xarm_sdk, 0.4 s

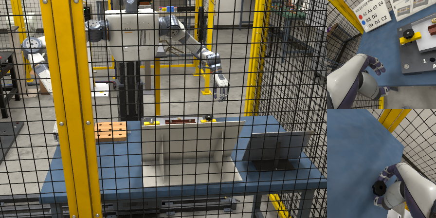R 479 -438 18, 0 0 -100, 99 -14 0, 39, tips 15 19 124, 24 73 125, 6 74 125, -10 41 66, -21 39 60. L 373 412 121, 1 -7 -100, -98 -21 0, 35, tips 15 -22 124, 24 -72 125, 6 -72 125, -10 -40 66, -22 -39 59. Base. Camera 2068 -431 910, -87 27 -42, 29 96 0
right.set_servo_cartesian([479.2, -438.3, 18.4, 180.0, 0.0, 82.2])
right.set_gripper_position(345)
right.move_thumb(15.2, 19.4, 124.2)
right.move_index(24.0, 73.3, 125.0)
right.move_middle(6.5, 73.6, 125.3)
right.move_ring(-10.0, 40.7, 65.8)
right.move_little(-21.0, 39.4, 59.7)
left.set_servo_cartesian([373.2, 411.8, 121.0, 179.8, -3.8, -78.1])
left.set_gripper_position(311)
left.move_thumb(14.6, -21.9, 124.0)
left.move_index(24.0, -72.1, 124.9)
left.move_middle(6.1, -72.0, 124.8)
left.move_ring(-10.0, -40.2, 65.7)
left.move_little(-21.5, -39.3, 59.4)
base.move(0.0, 0.0, 0.0)

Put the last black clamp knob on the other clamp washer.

right.set_servo_cartesian([479.3, -438.2, 18.5, 180.0, 0.0, 82.2])
right.set_gripper_position(315)
right.move_thumb(15.1, 20.9, 124.3)
right.move_index(24.1, 72.5, 125.0)
right.move_middle(6.5, 70.8, 124.6)
right.move_little(-20.7, 39.4, 59.7)
left.set_gripper_position(307)
left.move_thumb(14.5, -21.5, 124.0)
left.move_index(23.9, -72.1, 124.9)
left.move_middle(6.1, -72.1, 124.8)
left.move_ring(-10.1, -40.2, 65.8)
left.move_little(-21.4, -39.2, 59.7)
base.move(0.1, 0.2, 0.0)
